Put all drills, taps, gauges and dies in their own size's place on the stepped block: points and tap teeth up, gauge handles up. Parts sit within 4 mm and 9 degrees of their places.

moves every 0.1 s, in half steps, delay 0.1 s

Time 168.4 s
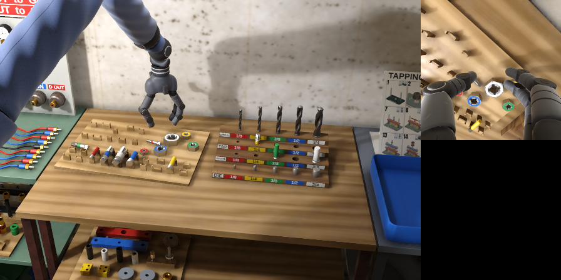C532 R462720643500600501592500540058t500459677i515540679m485540678e436569546

R508492484500524500500
R509492482500528500500
R512492481500532500500
R514494482500534500500
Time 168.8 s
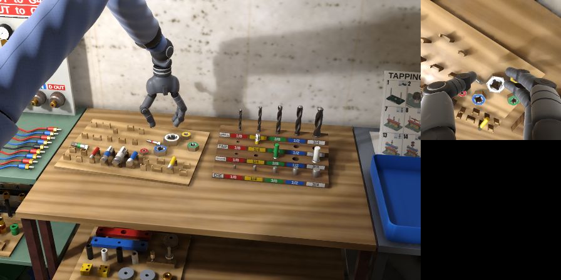C532 R464719640500600501597500523058t500459677i515540679m485540678e439569543

R514494482500534500500
R512496481500532500500
R512496481501530498500
R511496483501528498500e526520495
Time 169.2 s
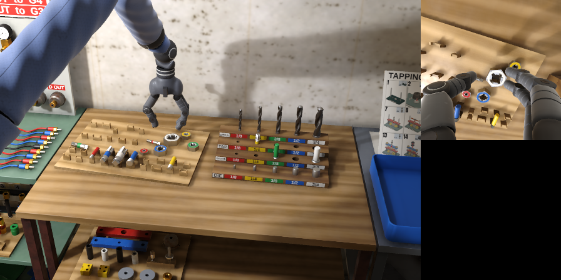C532 R467719637500600501600500498058t500459677i515540679m485540678e445569539

R508498484500528500500
R509500482500528500500
R511500483500526500500
R510498485500524500500
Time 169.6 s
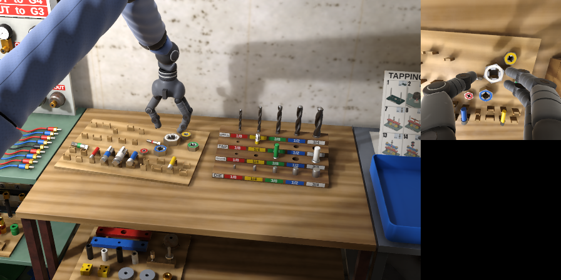C532 R469720633500600501597500477058t500459677i515540679m485540678e450570536

R507498488498520499500
R504498489498516499500
hold
hold
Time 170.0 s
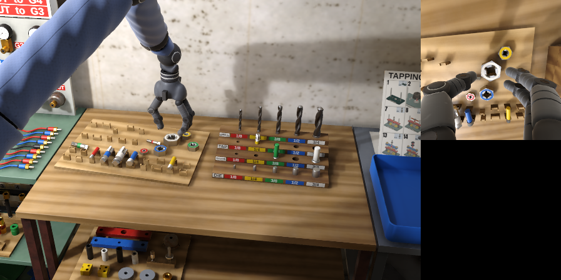C532 R471720632500600501593500463058t500459677i515540679m485540678e453571534

hold
hold
hold
hold
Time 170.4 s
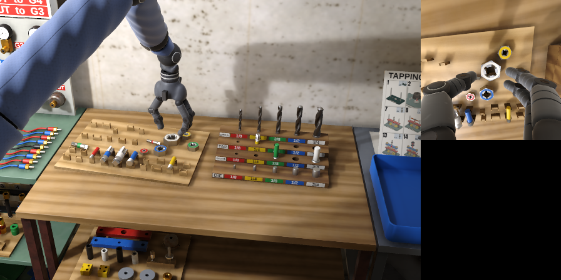C532 R471720631500600500593500464058t500459677i515540679m485540678e453571534

R501510498502500501500
R501526498
R501534496
R501532498
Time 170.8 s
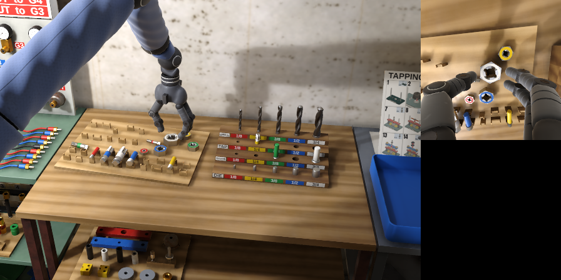C532 R471724632500600501593500464058t500459677i515540679m485540678e454573535

R499526497
R500520496
hold
R499500497
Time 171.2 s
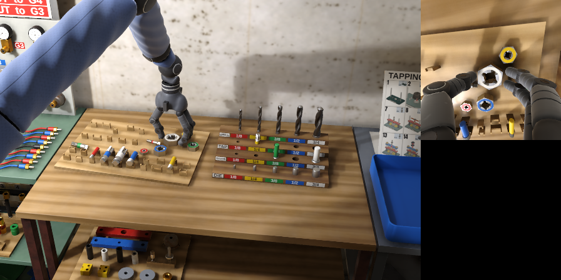C532 R471730631500600501593500464058t500459677i515540679m485540678e455577537

hold
hold
Rt500504500i500495500m500495500
Rt500505500i500494500
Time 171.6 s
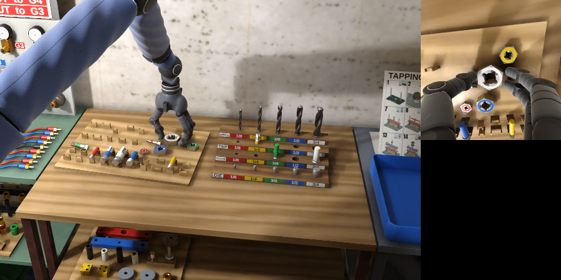C532 R471731632500600501593500464058t500459677i515540679m485540678e455577537

Rt500505500i500494500m500494500
Rt500505500i500494500m500494500
Rt500500499i500494500m500494500
Rt500504499i500496499m500497499
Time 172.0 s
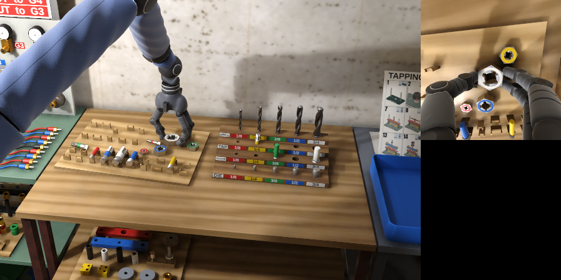C532 R471731632500600501593500464048t500463677i515534679m485534679e455577537

Rt500513496i500491497m500492497
Rt500522494i500487496m500487496
R499494497t500523494i500485496m500485496
Rt500522494i500484496
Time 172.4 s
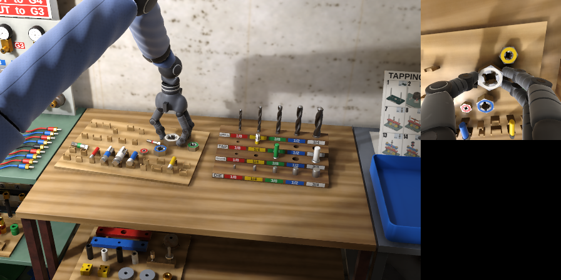C532 R471731632500600501593500464045t500465676i515532678m485532678e455577537

hold
Ri500484495m500484496
hold
R499492497
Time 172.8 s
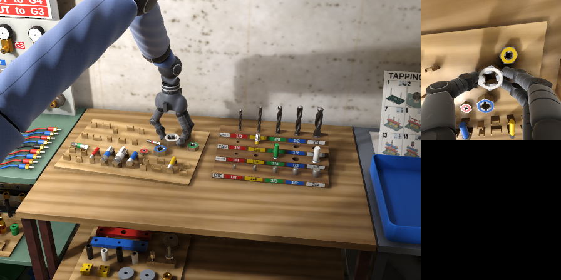C532 R471731632500600501593500464045t500465676i515532678m485532678e455577537

R499478497
R501460496
R512440492
R525428484
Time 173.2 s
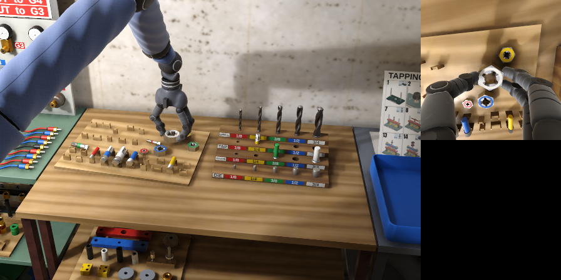C532 R471726632500600501593500464045t500465676i515532678m485532678e455575536

R551430474
R576444463
R591456458
R595462455500498500500
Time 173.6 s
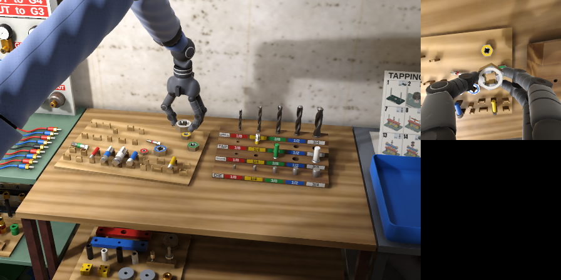C532 R484713626500600502593501464045t500465676i515532678m485532678e456566528

R595464455
R595464453e524506481
R595470455e525512486
R597476454499498497500e525516490
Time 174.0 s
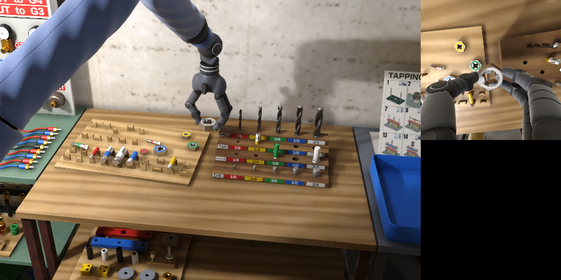C532 R505706616499600502593501465045t500465676i515532678m485532678e461563521

R599482455e524520494
R597486454
R598490452
R598492452500498500500
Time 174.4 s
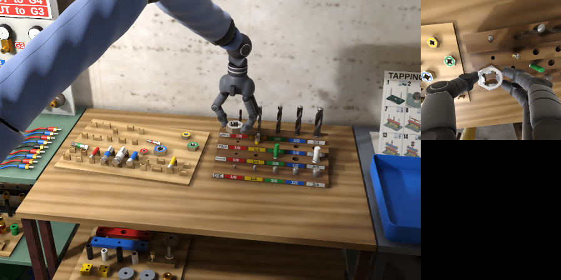C532 R526704607500600501594500465045t500465676i515532678m485532678e466563516

R600496453
R597500454
R598504452
R597508454501498498500
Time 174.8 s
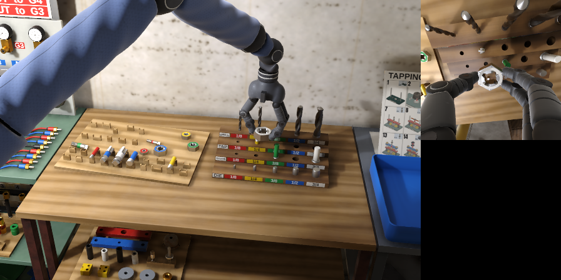C532 R547704597499600501594501466045t500465676i515532678m485533678e472568513

R599512455
R597518454
R595522455
R590526455
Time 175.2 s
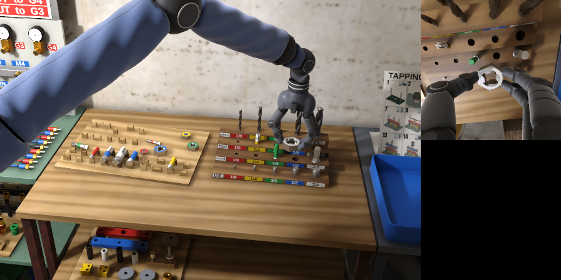C532 R569709587499600501594501467045t500465676i515532678m485533678e479578512

R580530460499498497500
R566534468
R540534479
R517530489
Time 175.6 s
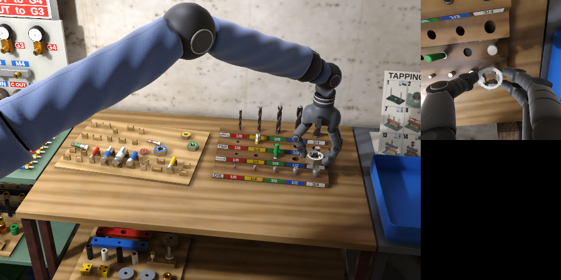C532 R585716580499600501595501468045t500465676i515532678m485533678e486592511

R503514497
hold
hold
hold
